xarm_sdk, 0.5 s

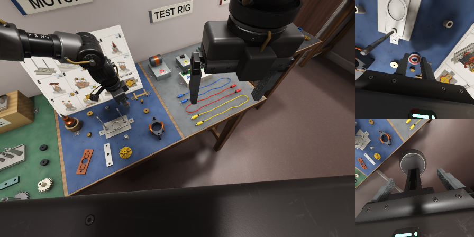R 299 -108 404, 0 0 -100, 0 -100 0, 110. L 567 209 59, 6 -9 -99, 87 49 0, 31. Base. Camera 120 -5 620, 52 -4 -85, -7 -100 0
right.set_servo_cartesian([298.9, -107.7, 403.5, -180.0, 0.1, -0.1])
right.set_gripper_position(850)
left.set_servo_cartesian([566.6, 208.6, 59.1, 179.8, 6.3, 119.3])
left.set_gripper_position(238)
base.move(0.0, 0.0, 0.0)

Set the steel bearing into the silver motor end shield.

right.set_servo_cartesian([298.1, -107.7, 404.0, -180.0, 0.0, -0.1])
left.set_servo_cartesian([514.8, 233.3, 165.3, 180.0, 6.2, 116.3])
left.set_gripper_position(200)
